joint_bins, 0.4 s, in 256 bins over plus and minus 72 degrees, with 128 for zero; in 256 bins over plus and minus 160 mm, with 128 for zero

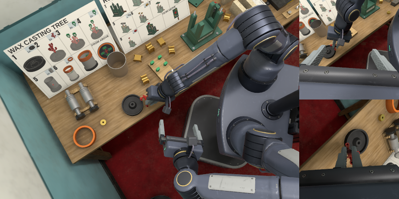R joints -53 56 -23 102 -8 8 118, 484 103 903, 43 24 -87, 84 23 48, 11. L joints 8 -4 -17 120 36 67 50, 348 208 1103, 25 -76 -60, -97 -16 -20, 110. Torso joints 538. Base. Camera 399 347 1873, 9 -25 -96, -96 -27 -2

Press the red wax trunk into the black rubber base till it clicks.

173 123 170 114 128 148 113 0 128 128 128 128 128 128 128 255 128 128 128 128
